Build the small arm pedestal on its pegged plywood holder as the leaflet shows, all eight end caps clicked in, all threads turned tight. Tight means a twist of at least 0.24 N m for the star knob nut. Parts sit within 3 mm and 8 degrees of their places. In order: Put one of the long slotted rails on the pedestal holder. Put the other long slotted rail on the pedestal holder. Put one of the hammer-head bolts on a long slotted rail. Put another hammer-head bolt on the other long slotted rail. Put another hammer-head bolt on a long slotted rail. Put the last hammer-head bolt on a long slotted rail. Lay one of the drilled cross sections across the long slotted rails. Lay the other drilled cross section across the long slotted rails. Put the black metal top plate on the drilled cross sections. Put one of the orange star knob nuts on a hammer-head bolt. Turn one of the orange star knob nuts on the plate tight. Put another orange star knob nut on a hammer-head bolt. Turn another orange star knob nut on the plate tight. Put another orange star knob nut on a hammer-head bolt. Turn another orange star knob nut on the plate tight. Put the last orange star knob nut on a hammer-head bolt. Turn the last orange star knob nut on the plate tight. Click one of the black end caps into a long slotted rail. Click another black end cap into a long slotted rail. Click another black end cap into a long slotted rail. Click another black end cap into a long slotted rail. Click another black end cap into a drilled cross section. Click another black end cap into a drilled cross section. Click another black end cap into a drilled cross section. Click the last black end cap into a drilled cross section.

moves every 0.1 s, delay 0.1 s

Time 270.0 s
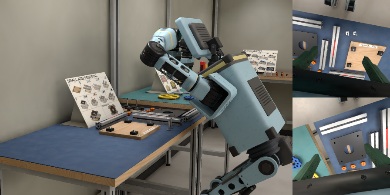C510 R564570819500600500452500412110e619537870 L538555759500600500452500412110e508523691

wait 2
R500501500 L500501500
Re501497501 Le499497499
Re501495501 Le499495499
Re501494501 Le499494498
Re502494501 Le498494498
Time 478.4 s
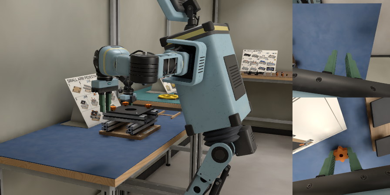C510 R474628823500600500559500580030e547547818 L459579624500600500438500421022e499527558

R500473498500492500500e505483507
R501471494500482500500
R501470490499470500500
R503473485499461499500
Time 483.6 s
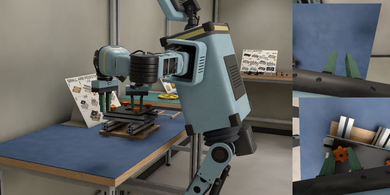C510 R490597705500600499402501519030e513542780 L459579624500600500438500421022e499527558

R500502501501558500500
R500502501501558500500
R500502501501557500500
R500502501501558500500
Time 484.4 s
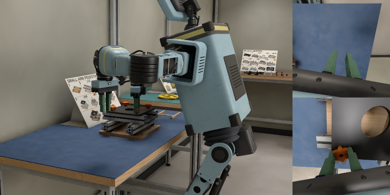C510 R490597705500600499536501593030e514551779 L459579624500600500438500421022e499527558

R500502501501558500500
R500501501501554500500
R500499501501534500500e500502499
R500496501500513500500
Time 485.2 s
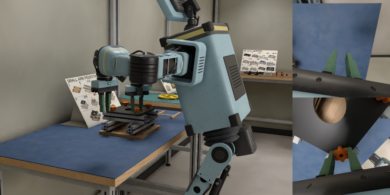C510 R490597705500600498594500535030e515554778 L458578624500600500438500421022e499528558

R500499500501500500516
hold
R500500500
hold
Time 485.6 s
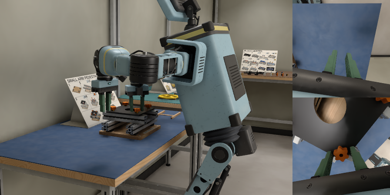C510 R490596705500600499594500535046e515553778 L459578624500600500438500421022e499528558

R500501500500496500500
R500501500500475500500
R500500500500454500500
R500500501500445500500
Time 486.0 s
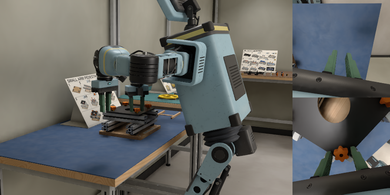C510 R490597705500600499581500558046e514551778 L459579624500600500438500421022e499528558

R500500500500443500500
R501500500500443500500
R500499500500443500500
R500500500500443500500
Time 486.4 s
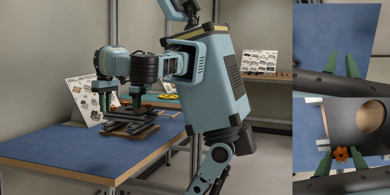C510 R490597705500600499509501600046e513546779 L459579624500600500438500421022e499528558

R500500500500442499500
R500500500500442499500
R499499500499443500500
R500500500500444500500
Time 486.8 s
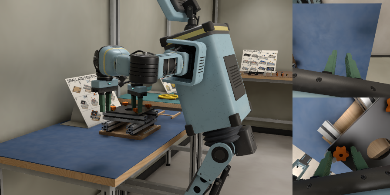C510 R490596705500600499422501562046e512542780 L459579624500600500438500421022e499528558

R500500500500443500500
R500500500500443500500
R500500500500443500500
R500500500500443500500
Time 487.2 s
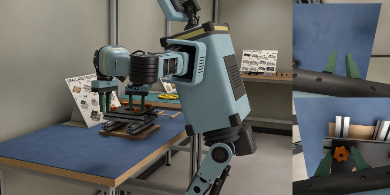C510 R490597705500600499400499491046e512539780 L459579624500600500438500421022e499528558

R500500500500443499500
R500500500500443499500
R500500500500442500500
R500500500500442500500
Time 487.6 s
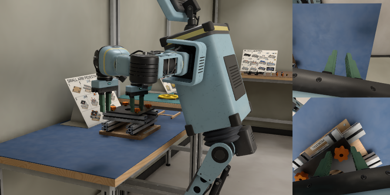C510 R490597705500600499453499412046e512536780 L459579624500600500438500421022e499528558

R500500500500443500500
R500499500500443500500
R500499500500443500500
R499500500500443500500
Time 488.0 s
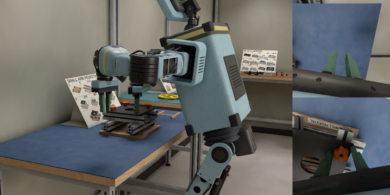C510 R490596705500600499526499403046e511534780 L459579624500600500438500421022e499528558

R500501500500447500460
R500500500500467500460
R500500500500488500460
R500500500500498500468
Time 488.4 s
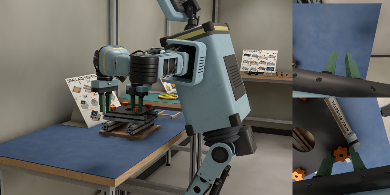C510 R490597705500600498578499437031e511533780 L459579624500600500438500421022e499528558

R500500500500505500500
R500500500500525500500
R500500500500546500500
R500500500500556500500
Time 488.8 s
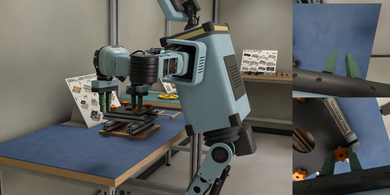C510 R490597705500600499559499420030e511534780 L459579624500600500438500421022e499528558

R500500500500557500500
R500500500500557500500
R500500500500558500500e500502500
R499500500500557500500
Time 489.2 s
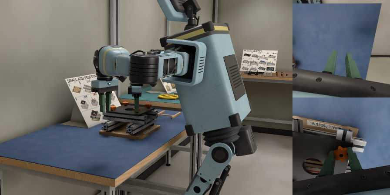C510 R490597705500600499477499403030e511536780 L459579624500600500438500421022e499528558

R499500500500557501500
R500500500500557501500
R499500500500557501500
R499500500500558501500
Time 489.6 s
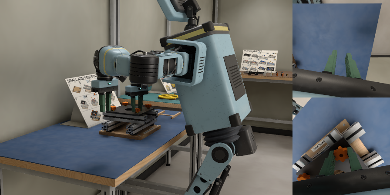C510 R490597705501600499411500455030e512538780 L459578624500600500438500421022e499528558

R499500500500557501500
R499500501501557501500
R500500501501557501500
R500500501501557501500
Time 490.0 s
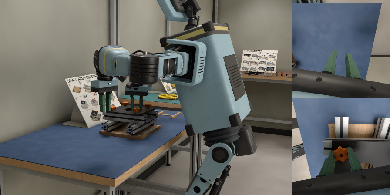C510 R490597705501600499408502539030e512542780 L459578624500600500438500421022e499528558

R500500501501558501500
R500501501501558501500
R500501501501558501500
R500501501501556500500
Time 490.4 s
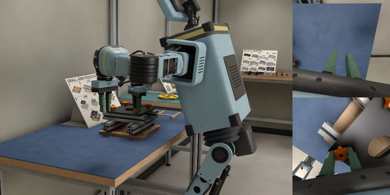C510 R490597705501600498472502596030e513546780 L459578624500600500438500421022e499528558

R500501501501557500500
R500501501501557500500
R500500500501558500500
R500500500501558500500
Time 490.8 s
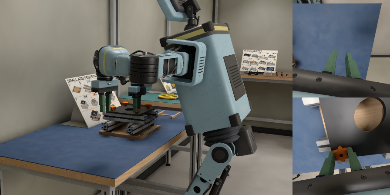C510 R490597705500600498555502584030e514550779 L459579624500600500438500421022e499528558

R500501500501554500500
R500501501501533500500
hold
hold
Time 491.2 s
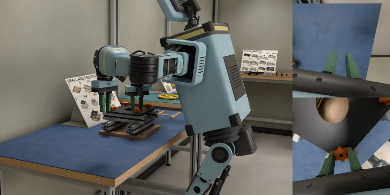C510 R490597705500600499593500536030e515553778 L459579624500600500438500421022e499528558

hold
R500500501500500500516
hold
hold
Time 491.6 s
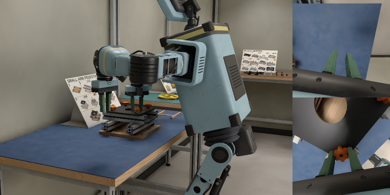C510 R490597705500600498593500536045e515554779 L459579624500600500438500421022e499528558

R501500499
R500500499501487500500
R500500500500464500500
R500500500500449500500
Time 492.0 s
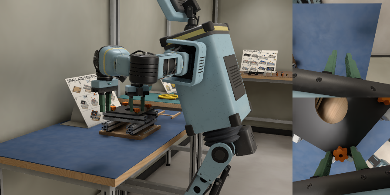C510 R490597705500600499581500558046e514552779 L459579624500600500438500421022e499528558

R500500500500444500500
R500500500500443500500
R499499500500443500500
R500500500500442500500
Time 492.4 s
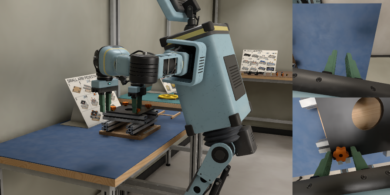C510 R490597705500600499519501598046e513547780 L459579624500600500438500421022e499528558

R500500499500443500500
R500500500500443499500
R500499500500443499500
R500500500500443500500
